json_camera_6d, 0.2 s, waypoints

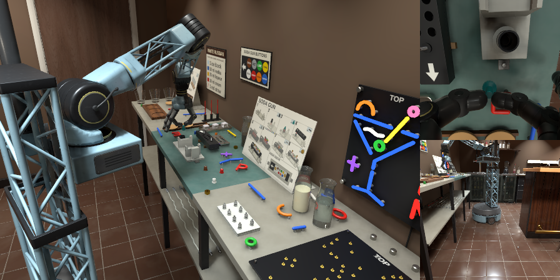R -151 -82 1720, 1 92 39, -95 12 -27, 4, tips 0 -16 158, 30 98 175, 0 12 160, -30 98 175. Base. Camera 1554, 0 -93 -37
{"arm": {"position": [-0.151, -0.082, 1.720], "rotation": [0.299, 0.368, -0.881, -0.954, 0.123, -0.272], "gripper": 0.004, "thumb": [0.000, -0.016, 0.158], "index": [0.030, 0.098, 0.175], "middle": [0.000, 0.012, 0.160], "ring": [-0.030, 0.098, 0.175]}, "base": [0.000, 0.000, 0.000]}

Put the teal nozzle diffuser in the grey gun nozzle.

{"arm": {"position": [-0.152, -0.072, 1.670], "rotation": [0.240, 0.364, -0.900, -0.971, 0.090, -0.223], "gripper": 0.000, "thumb": [0.000, -0.012, 0.156], "index": [0.030, 0.096, 0.176], "middle": [0.000, 0.006, 0.157], "ring": [-0.030, 0.095, 0.177]}, "base": [0.000, 0.000, 0.000]}
